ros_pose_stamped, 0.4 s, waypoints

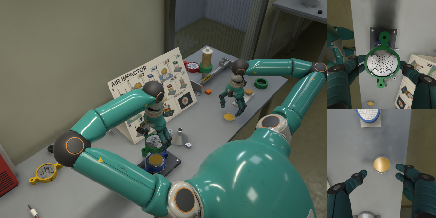R 366 -344 62, 0 1 -100, -99 -17 0, 64, tips 0 -41 145, 12 39 147, -12 40 146. L 345 116 174, -1 -1 -100, 98 18 -1, 72, tips 0 48 145, 12 -41 147, -12 -42 147. Base. Camera -206 503 957, 58 -45 -68, -61 -79 0
right_pose: {position: {x: 0.3663, y: -0.3442, z: 0.0615}, orientation: {x: -0.765, y: 0.644, z: 0.005, w: 0.002}}
right_gripper: {position: 0.0637}
right_thumb: {thumb_x: 0.0000, thumb_y: -0.0412, thumb_z: 0.1452}
right_index: {index_x: 0.0115, index_y: 0.0394, index_z: 0.1465}
right_middle: {middle_x: -0.0115, middle_y: 0.0397, middle_z: 0.1464}
left_pose: {position: {x: 0.3450, y: 0.1157, z: 0.1744}, orientation: {x: 0.639, y: 0.769, z: -0.005, w: 0.001}}
left_gripper: {position: 0.0723}
left_thumb: {thumb_x: 0.0000, thumb_y: 0.0480, thumb_z: 0.1454}
left_index: {index_x: 0.0115, index_y: -0.0411, index_z: 0.1468}
left_middle: {middle_x: -0.0115, middle_y: -0.0418, middle_z: 0.1468}
base: {forward: 0.0000, left: 0.0000, turn_left: 0.000}

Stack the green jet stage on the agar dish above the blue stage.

right_pose: {position: {x: 0.3670, y: -0.3450, z: 0.0615}, orientation: {x: -0.765, y: 0.644, z: 0.004, w: 0.004}}
right_gripper: {position: 0.0643}
right_thumb: {thumb_x: 0.0000, thumb_y: -0.0415, thumb_z: 0.1452}
right_index: {index_x: 0.0115, index_y: 0.0398, index_z: 0.1465}
right_middle: {middle_x: -0.0115, middle_y: 0.0403, middle_z: 0.1464}
left_pose: {position: {x: 0.3450, y: 0.1157, z: 0.1144}, orientation: {x: 0.643, y: 0.766, z: -0.004, w: 0.003}}
left_gripper: {position: 0.0576}
left_thumb: {thumb_x: 0.0000, thumb_y: 0.0339, thumb_z: 0.1445}
left_index: {index_x: 0.0115, index_y: -0.0285, index_z: 0.1457}
left_middle: {middle_x: -0.0115, middle_y: -0.0301, middle_z: 0.1458}
base: {forward: 0.0001, left: 0.0000, turn_left: 0.000}
